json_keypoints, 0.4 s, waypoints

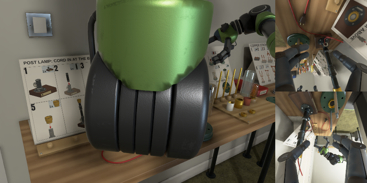R 486 -302 293, 0 71 -70, -99 -12 -12, 60, tips 0 -39 145, 12 38 146, -12 38 147. L 487 -41 191, 35 -45 -82, 93 28 24, 60, tips 0 39 137, 12 -38 138, -12 -38 138. Base. Camera -97 335 451, 81 -46 -36, -48 -88 5
{"right": {"points": [485.5, -387.6, 377.7, 525.2, -297.7, 298.1, 446.4, -307.0, 288.5], "thumb": [0.0, -38.9, 145.5], "index": [11.5, 38.4, 146.5], "middle": [-11.5, 37.8, 146.9]}, "left": {"points": [445.2, 13.3, 289.6, 524.4, -29.5, 200.8, 450.1, -51.7, 181.2], "thumb": [0.0, 39.2, 137.5], "index": [11.5, -38.0, 138.5], "middle": [-11.5, -37.8, 138.4]}, "base": [0.0, 0.0, 0.000]}

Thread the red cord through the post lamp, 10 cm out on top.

{"right": {"points": [486.0, -387.8, 377.9, 525.7, -297.8, 298.3, 446.7, -307.2, 288.7], "thumb": [0.0, -38.8, 145.6], "index": [11.5, 38.9, 146.8], "middle": [-11.5, 38.3, 147.1]}, "left": {"points": [434.3, 23.3, 297.3, 513.6, -19.5, 208.4, 438.9, -41.8, 188.9], "thumb": [0.0, 39.7, 137.5], "index": [11.5, -38.4, 138.3], "middle": [-11.5, -38.1, 138.5]}, "base": [0.1, 0.0, 0.000]}
